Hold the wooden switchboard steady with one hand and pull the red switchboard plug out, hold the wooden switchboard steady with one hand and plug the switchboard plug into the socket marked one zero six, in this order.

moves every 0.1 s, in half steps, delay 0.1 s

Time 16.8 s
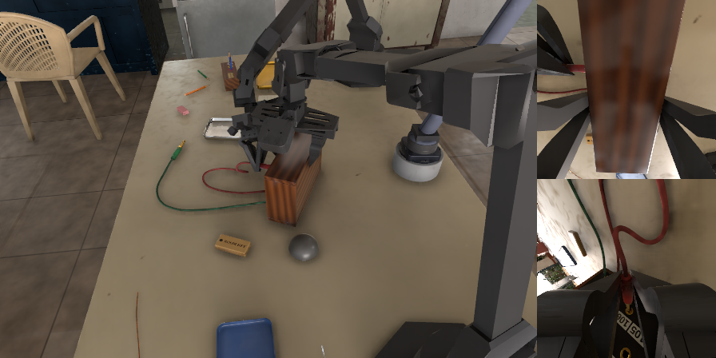C543 R489631392514570430528565571008 L508617380498600501590502456058

R553454466
L478520487
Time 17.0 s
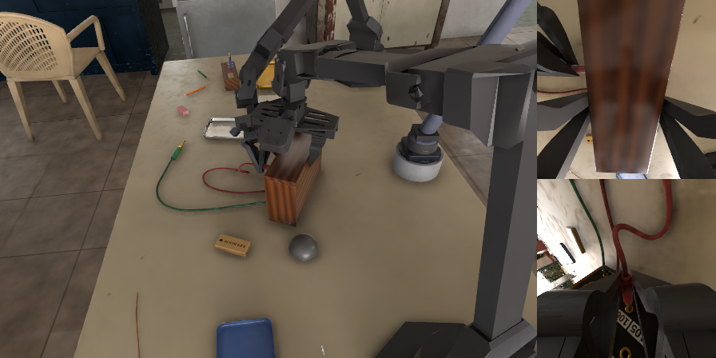C543 R490631391514570430528565571008 L508617380498600501590502456058

hold
hold
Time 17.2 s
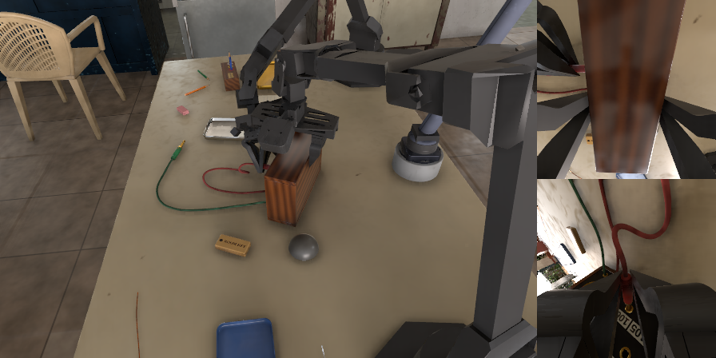C543 R490631391514570430528565571008 L508617380498600501590502456058

R573456456494484504500 L471520486496490503500
R597456448495478502500 L466518483496488503500
R617456440495474502500 L460518482496486503500
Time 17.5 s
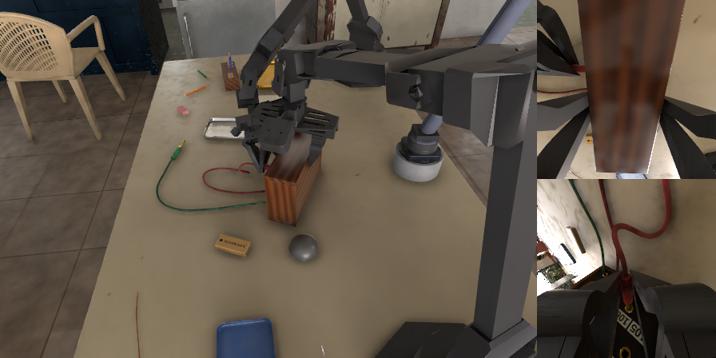C543 R490631391514570430528565571008 L508617380498600501590502456058

R632456432493472501500 L454516479
R647456426493470501500 L448516479497484505500
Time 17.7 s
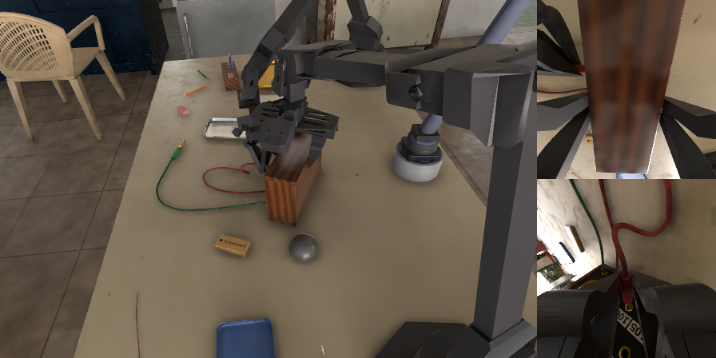C543 R491631391514570430528565571008 L508617380498600501590502456058

R663458420493468501500 L445516477497482505500
R671458417494466499500 L441514475
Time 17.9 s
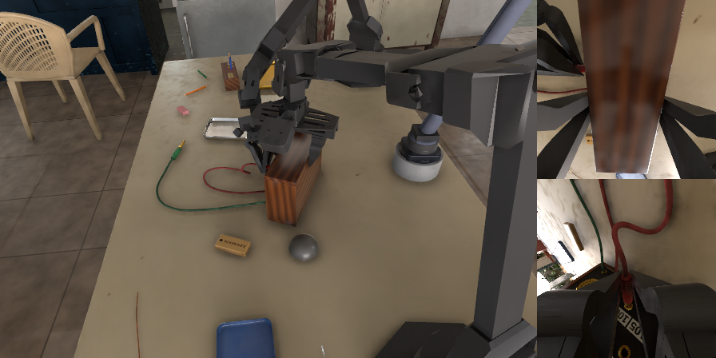C543 R492631391514571431527564571008 L508617380498600501590502456058

R679460415 L441514475497480505500
R682460412 L439514474
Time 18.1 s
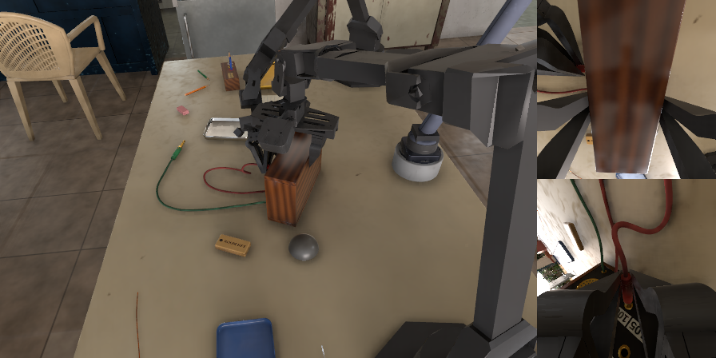C543 R492631391514571431528565571008 L508617380498600501590502456058

R495476493496500503500 L497484505504500502500
hold
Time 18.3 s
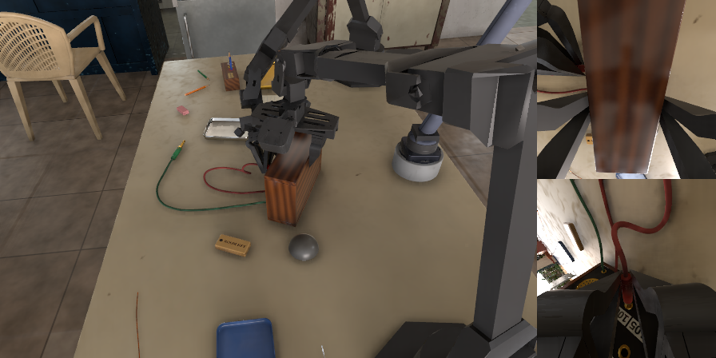C543 R492631391513571431528564571008 L508617380498600501590502456058

hold
hold
hold
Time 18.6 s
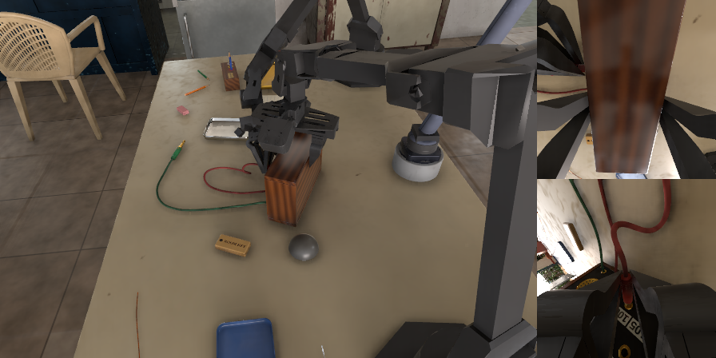C543 R492631391514571431528564571008 L508617380498600501590502456058

R532480476495490502500 L487508491497494501500
R572484458496480500500 L477528479494490499500
R622486443495470497500 L461526476495486502500
R667486429496464494500 L448522474496482503500
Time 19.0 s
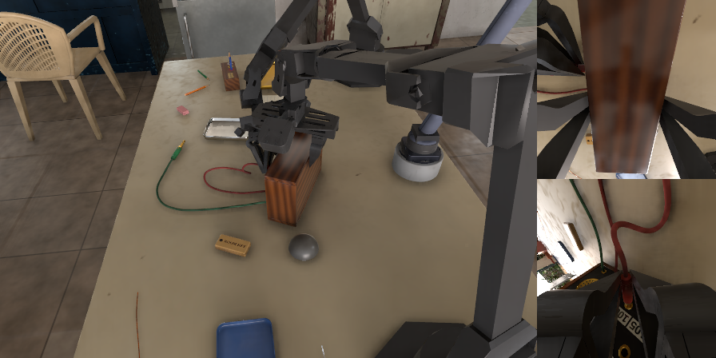C543 R492631391514571431528564571008 L508617380498600501590502456058

R679480424496462496500 L444520474496480504500
R682474421495464497500
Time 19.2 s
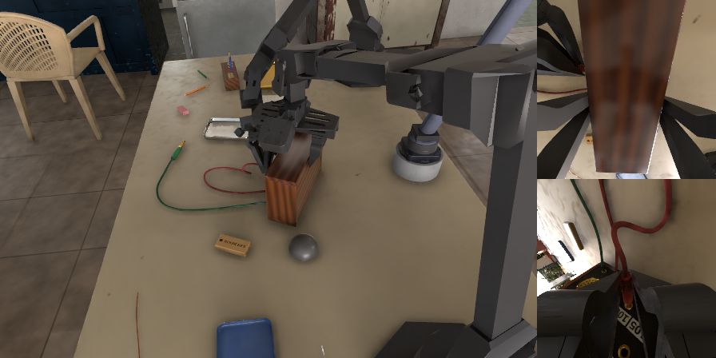C543 R492631391514571430528565571008 L508617380498600501590502456058

R675470422
R673470423
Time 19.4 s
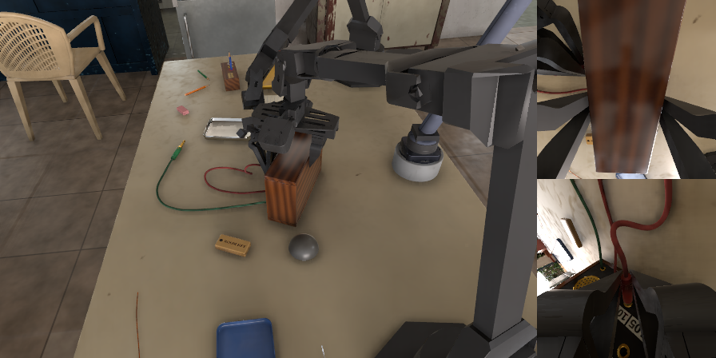C543 R494631390515570430528564571008 L508617380498600501590502456058

R496476494496500503500 L497484505504500502500
hold
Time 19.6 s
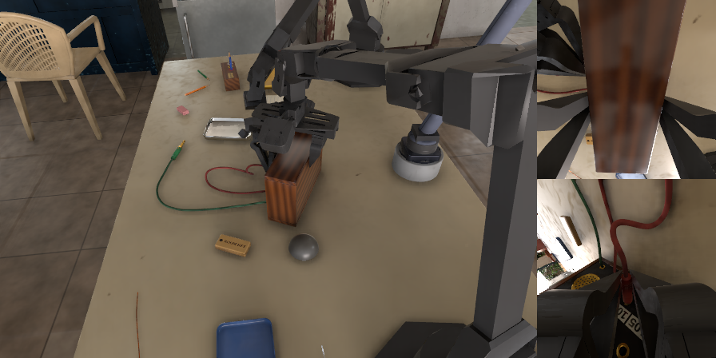C543 R495631390515570430528565571008 L508617380498600501590502456058

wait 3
R506476492495498502500 L499508493498498499500
R510478489496496500500 L502530483491498496500
R495476497495500502500 L508536484489500495500
R475476505496504504500 L514534485490502493500
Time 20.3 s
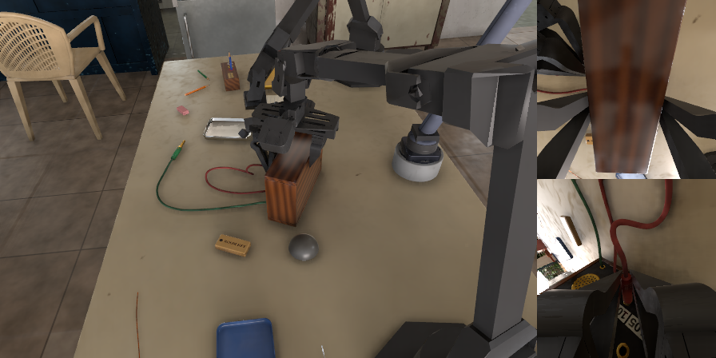C543 R495631390515570430528565571008 L508618380499600501590502456058

R471476508 L513516493496502496500
R472476506 L508496502500502500500
R484478501496502503500 L503486504504500502500
R496478496496500503500 L496478504505500503500
R498480495 L495478506
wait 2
R498480495496500503524 L492474507507498504510
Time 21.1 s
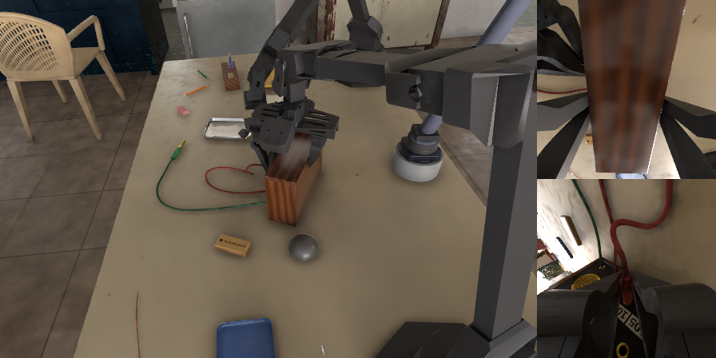C543 R495631390515570430528565571008 L508618380499600501590502456058

R499478497 L492468507
R497466505 L494458508
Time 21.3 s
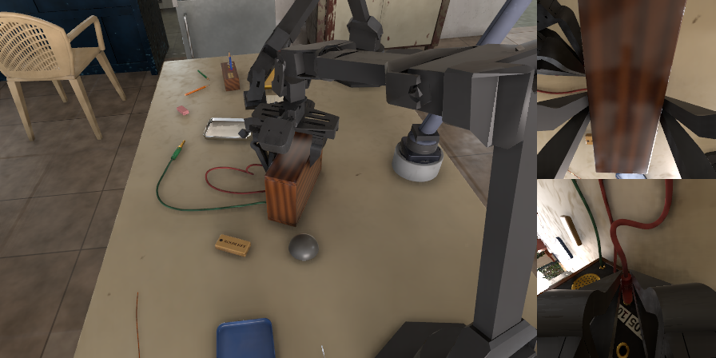C543 R495631390515570430528565571012 L508617380499600501590502456064

R497454519 L496444504507500504500
R496438531 L496426503
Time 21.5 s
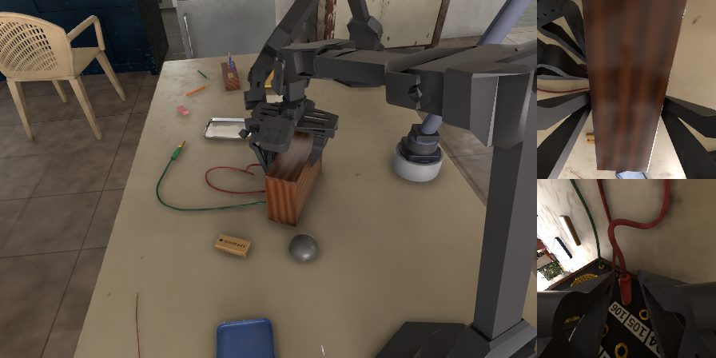C543 R495631390515571431528564571030 L508617380499600501590502457066

R490418538 L496408503
R488410541494502504500 L496396503
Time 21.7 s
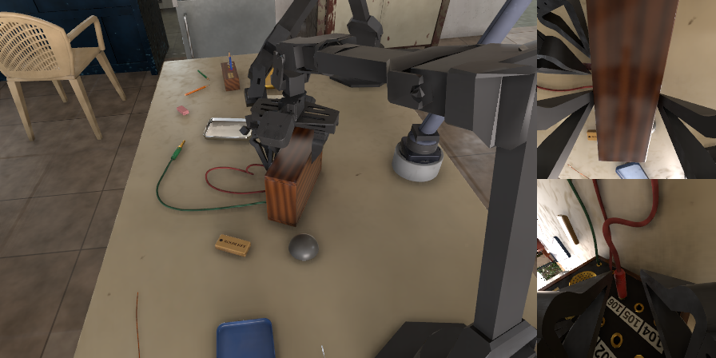C543 R495629393516571431528564572032 L508614380499600501590501456066

R490408542 L497392501
R495410538 L497394501
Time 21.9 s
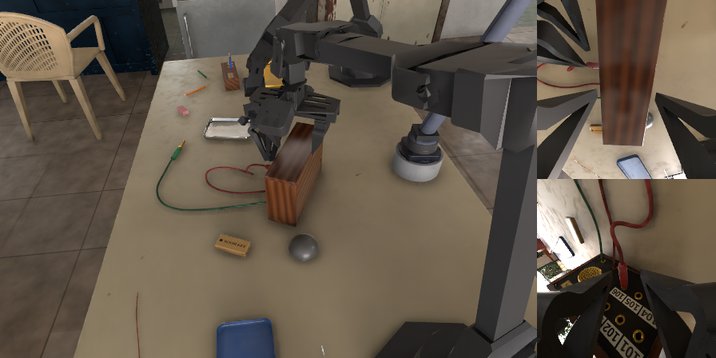C543 R495625396515571431528564572032 L508608380499600501590501456066

R496412531 L497400501
R496414522 L497408501
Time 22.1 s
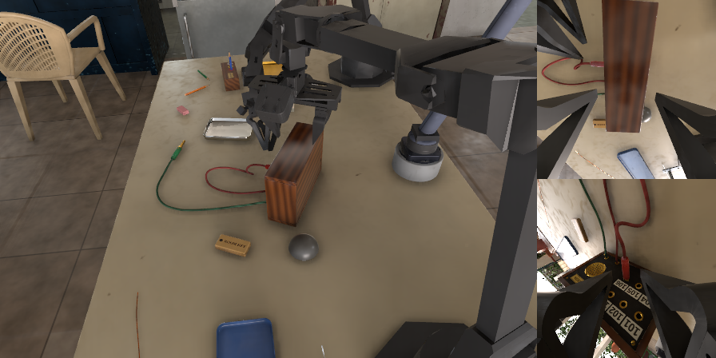C543 R494621399515570431529564571032 L508603380499600501590501456066

R494416513493500505500 L497416501
R495430506 L497432501
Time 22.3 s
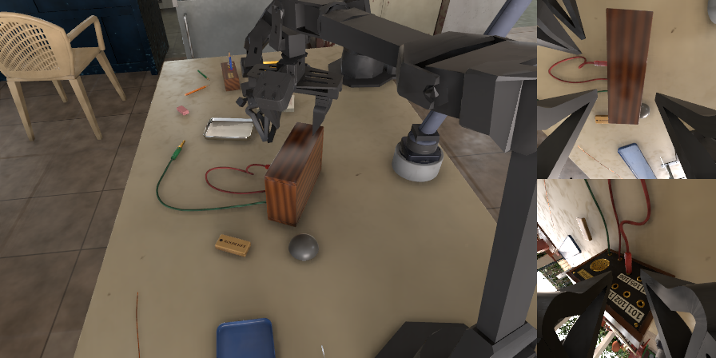C543 R494616401516571431529564571032 L508597380499600501590501456066

R493442501
hold
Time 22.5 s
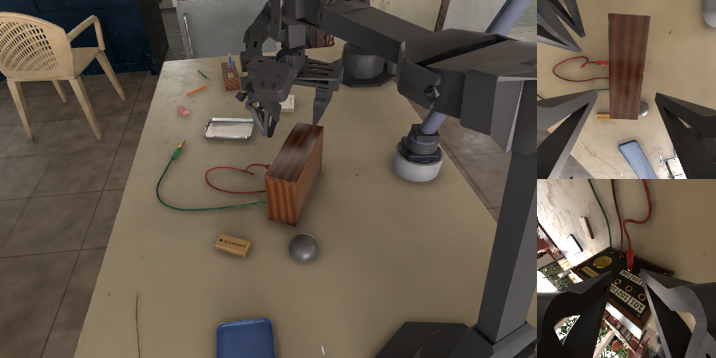C543 R494614402516570431529564571032 L508594380499600501590501456066

hold
R493454496
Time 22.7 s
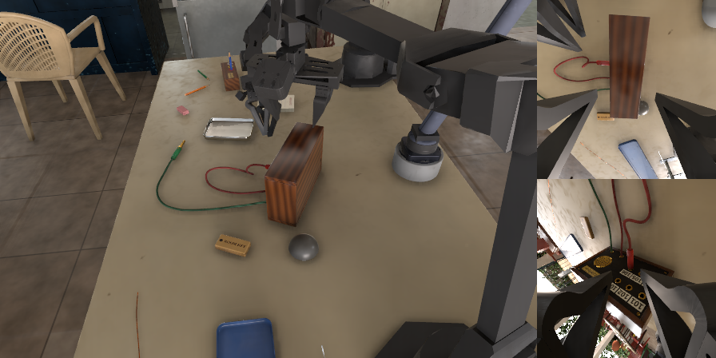C543 R494614402516571431529564572032 L508594380499600501590502456066

hold
hold
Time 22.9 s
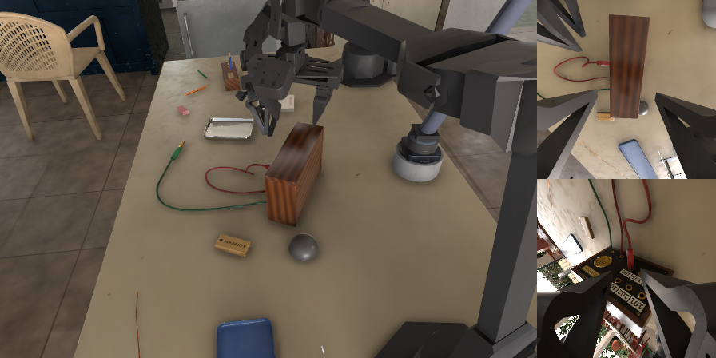C543 R494614402516571431529564572032 L508594380499600501590502456066

hold
hold
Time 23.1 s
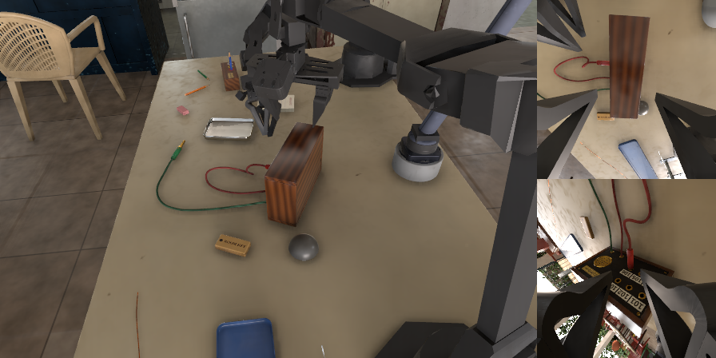C543 R494614402516571431529564572032 L508594380499600501590502456066

hold
hold
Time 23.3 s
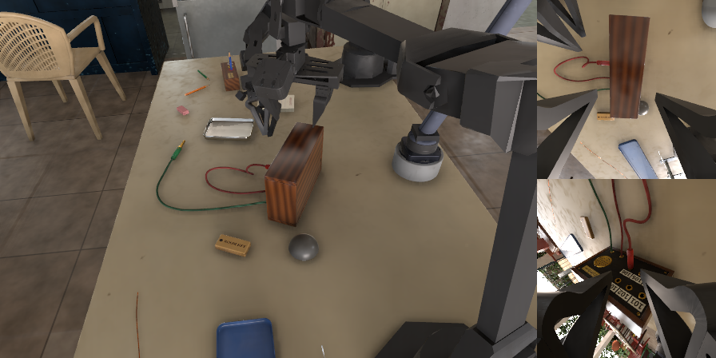C543 R494614402516571431529564572032 L508594380499600501590502456066

done
